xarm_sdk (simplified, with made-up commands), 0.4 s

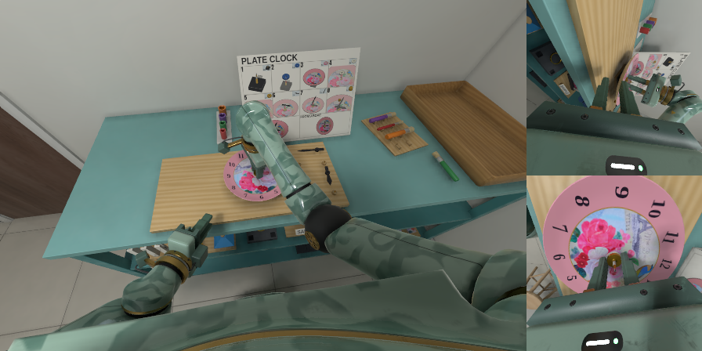R 499 -41 62, -1 -1 -100, 95 32 -1, 24. L 341 110 79, 82 -37 -44, 40 -19 90, 20. Base. Head -8 56. Camera 129 -9 582, 56 -8 -83, -14 -99 0
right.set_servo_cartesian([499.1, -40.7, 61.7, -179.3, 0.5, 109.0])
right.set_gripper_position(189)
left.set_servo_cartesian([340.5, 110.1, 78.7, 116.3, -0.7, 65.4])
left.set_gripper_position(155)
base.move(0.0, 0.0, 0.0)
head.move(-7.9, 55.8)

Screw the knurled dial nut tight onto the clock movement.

right.set_servo_cartesian([501.3, -41.0, 63.4, -179.9, 0.3, 106.6])
right.set_gripper_position(126)
left.set_servo_cartesian([340.8, 109.9, 78.6, 116.3, -0.7, 65.4])
base.move(-0.1, -0.1, 0.0)
